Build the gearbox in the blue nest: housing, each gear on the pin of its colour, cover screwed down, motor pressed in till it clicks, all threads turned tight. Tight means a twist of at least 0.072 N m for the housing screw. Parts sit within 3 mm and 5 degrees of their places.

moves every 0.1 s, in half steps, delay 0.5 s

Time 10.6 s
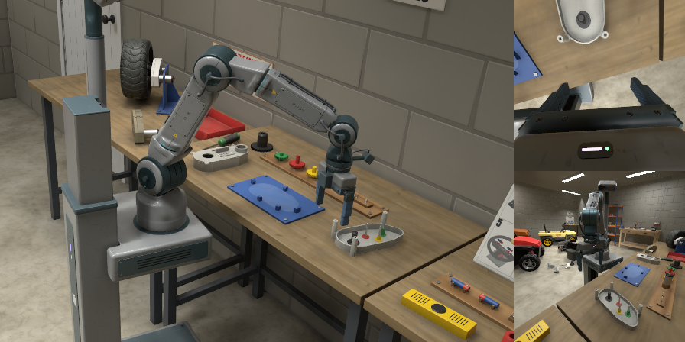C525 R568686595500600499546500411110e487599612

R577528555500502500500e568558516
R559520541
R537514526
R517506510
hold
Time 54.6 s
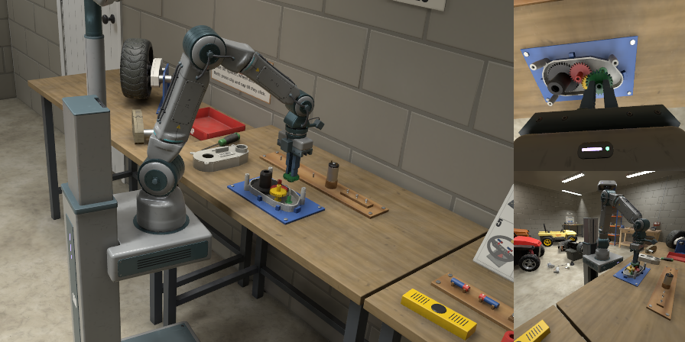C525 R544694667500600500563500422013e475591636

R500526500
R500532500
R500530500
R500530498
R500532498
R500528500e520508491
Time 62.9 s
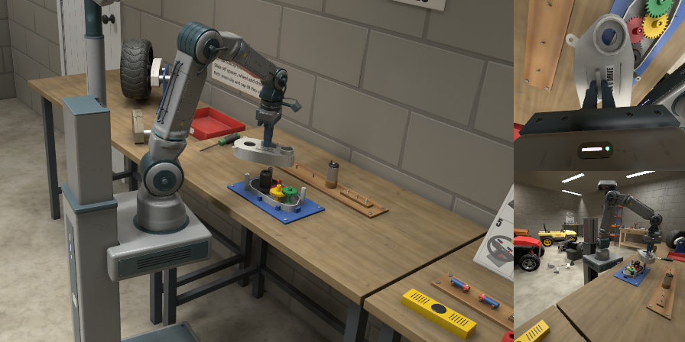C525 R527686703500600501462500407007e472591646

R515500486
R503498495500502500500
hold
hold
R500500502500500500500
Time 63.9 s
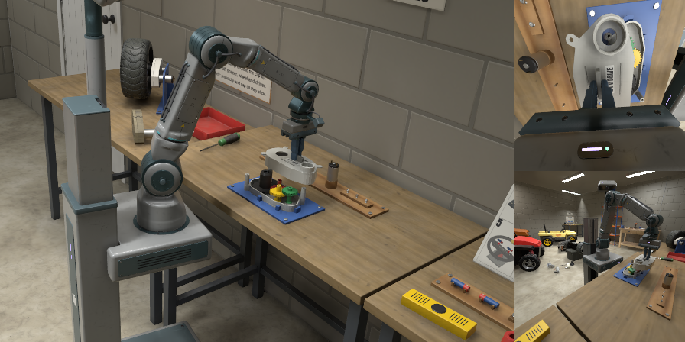C525 R548687685500600500423500436007e479593643

R461520468
R480536484
R494548493
R498548499
R500542500
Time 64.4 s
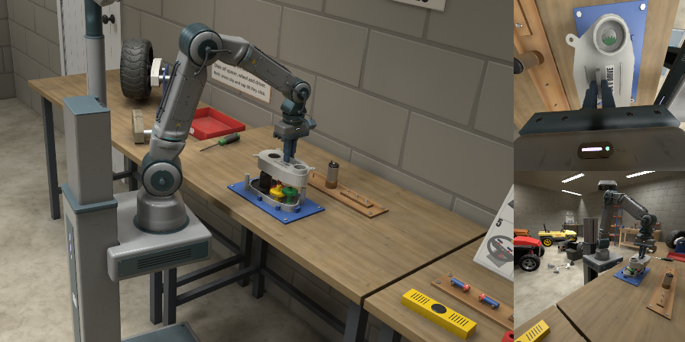C525 R540687679500600500423500436007e472591642

R500532500
R500524500500502500500
R500516500e513504495
hold
hold
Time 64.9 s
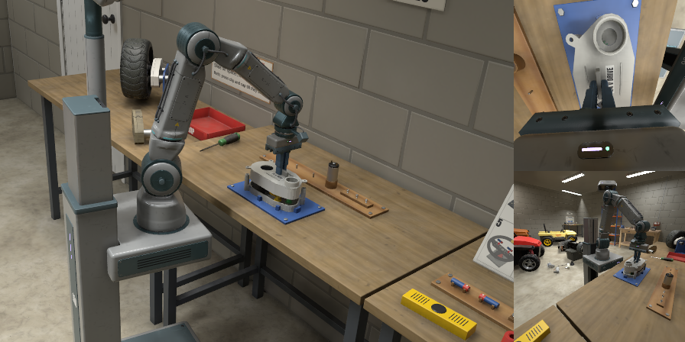C525 R536697675500600500423500436007e471590641

hold
R500502500500500500519
hold
hold
hold
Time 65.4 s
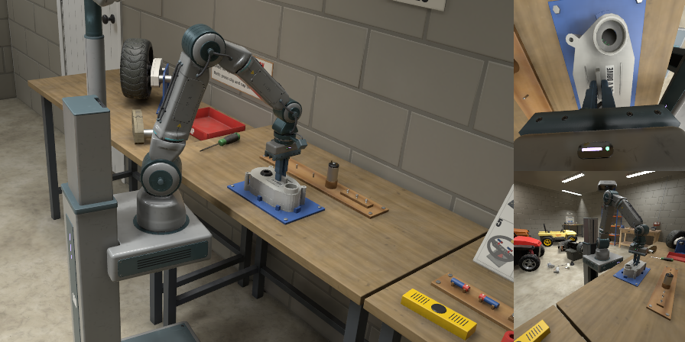C525 R536702675500600500422500437007e474591641

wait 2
R500486500
R502472500
R509450502500496500500
R517436504500492500492
R534442506500488500500
R549460509500484500500
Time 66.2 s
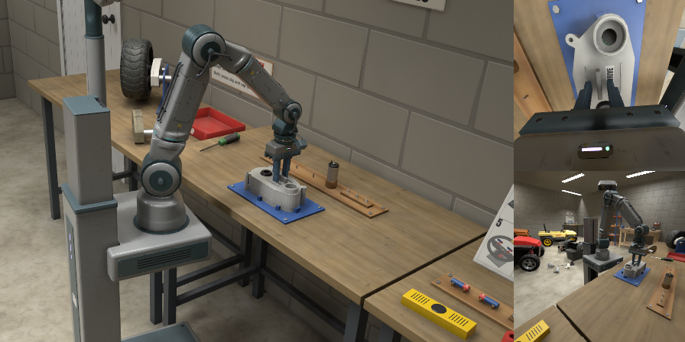C525 R536702675500600500422500437026e474591641

R571492512500476502500
R586514514500470500500
R596530516500466500500
R599538517500466500500
R601542517500466500500
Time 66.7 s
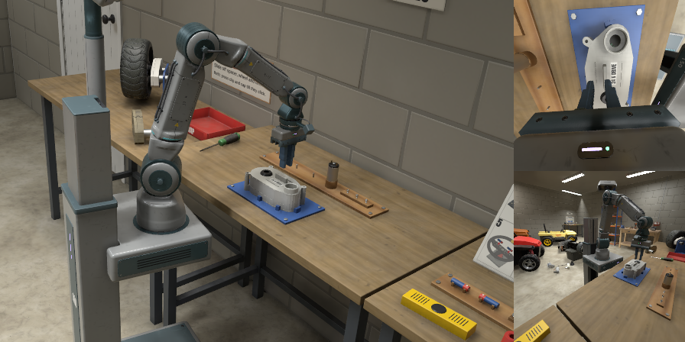C525 R541689676501600500426501432018e471590640

R600544515501466498500
R598546515501466498500
R595546516500466498500e588568505
R588544515500470500500
R579538512502474500500
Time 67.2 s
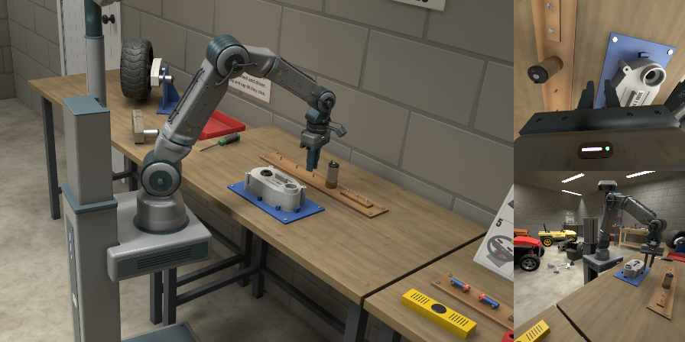C525 R563694680499600500447499415018e491598642

R558528509501480498500
R535518508500486498500
R516508504
hold
hold
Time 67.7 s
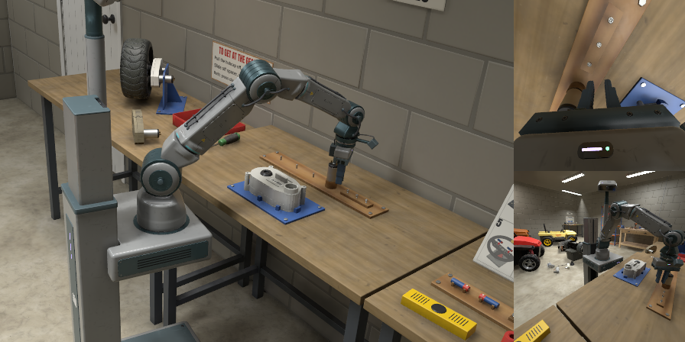C525 R587705684499600500473500404018e513614644

hold
hold
R500508500
R500516502
R499522502
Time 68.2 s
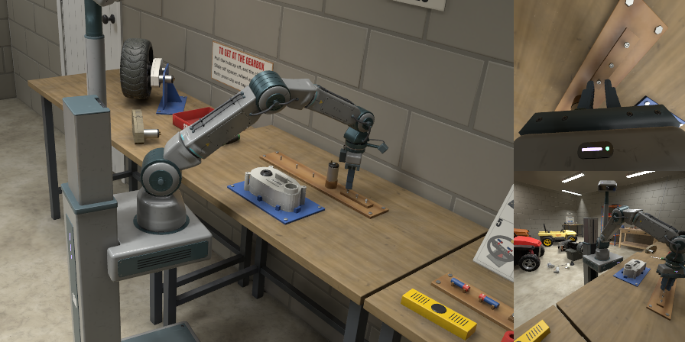C525 R593709685500600500481500402018e520622646

R499520502
R498512500
hold
hold
R500500500502500500482
hold
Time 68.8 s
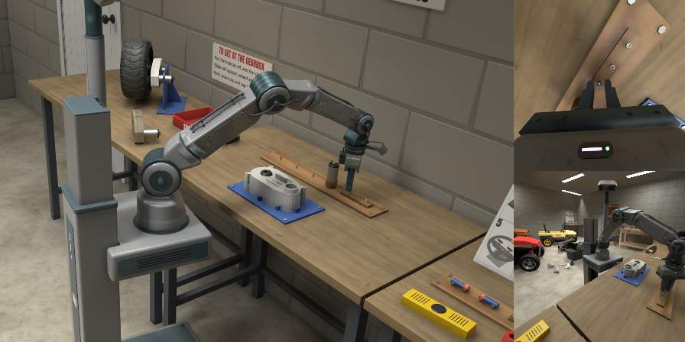C525 R593711685500600500481500402018e521622646

R500500498500500500500
hold
hold
hold
R500488500
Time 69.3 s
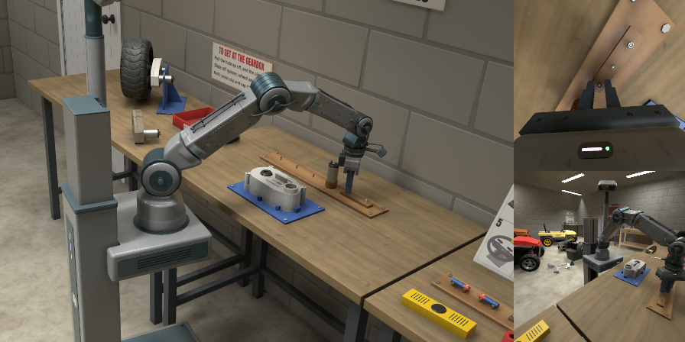C525 R593713685500600500481500402013e521623646

R500472498
R493446496500496500500
R484428492500492500500
R470422485500484500500
R454432478500476500500
R441450471500468500500
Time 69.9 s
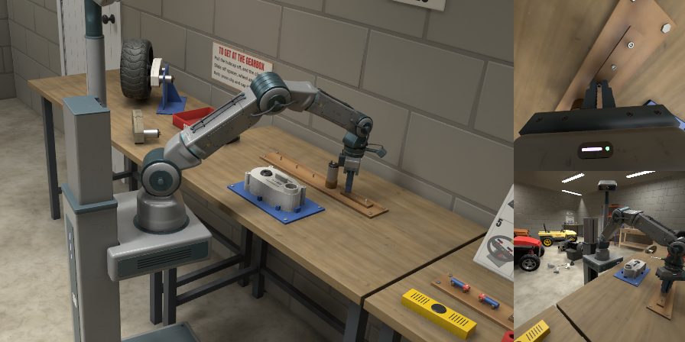C525 R593712685500600500481500402008e521623646

R432464467500464500500
R429476464500462502500
R427484464500462502500
R429492464500462500500e443462469
R430498466500464500500
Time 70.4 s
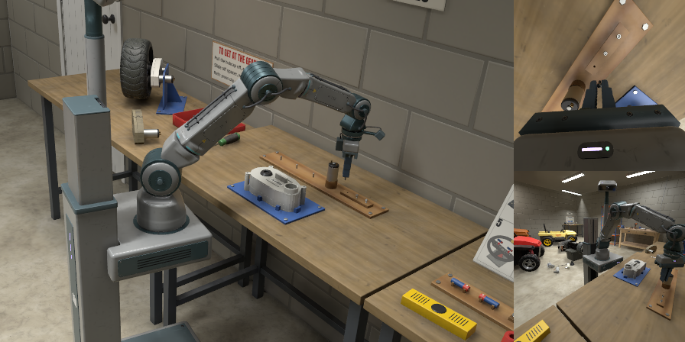C525 R588697682500600500491500400008e513613643

R432502467500464500500
R437506470500466502500
R451506477500474502500
R469504483500484500500
R485500491500492500500
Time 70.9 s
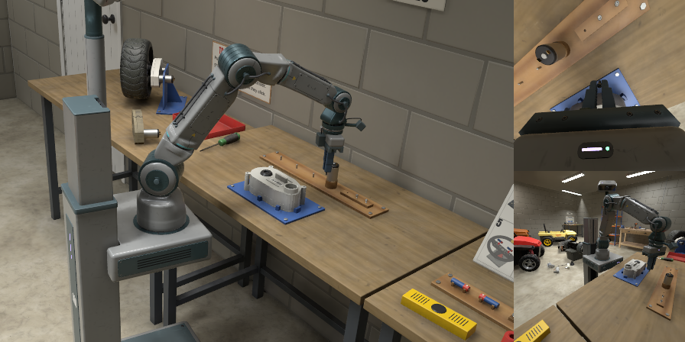C525 R570691674501600500523500403008e497601635

hold
hold
hold
hold
R498510499
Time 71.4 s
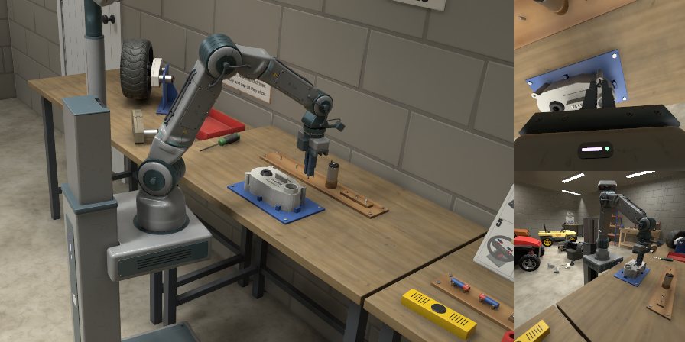C525 R557692667500600501546500411008e486595631

R496520499
R493530498
R493532498
R496532499
R498528500
R500522500
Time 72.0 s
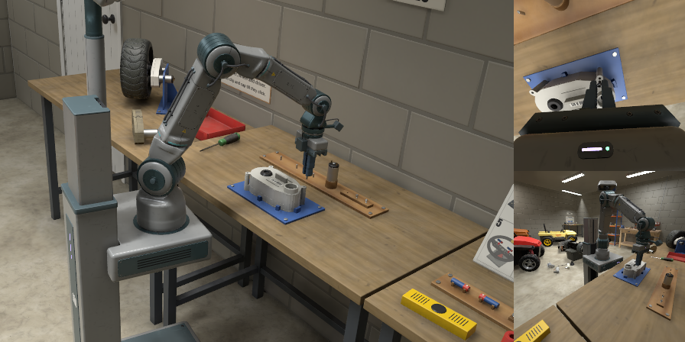C525 R556692666500600501548500412008e485595631

R502516500
R500510500
hold
hold
R500506498498544500500
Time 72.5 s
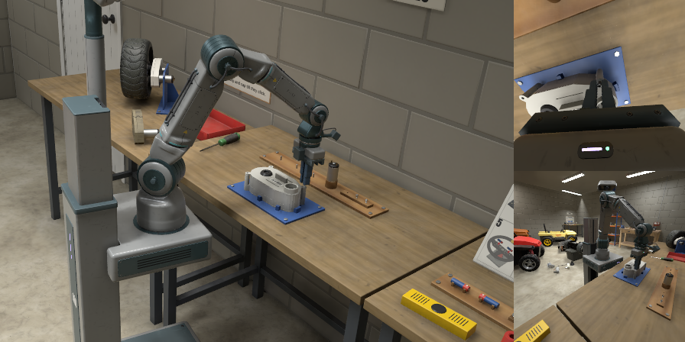C525 R555700666500600501547500412008e488596631

R500506498498586500500
R500506500498612500500
R500506500498614500500
R500506500499614502500e499500515
R500506500500614502500
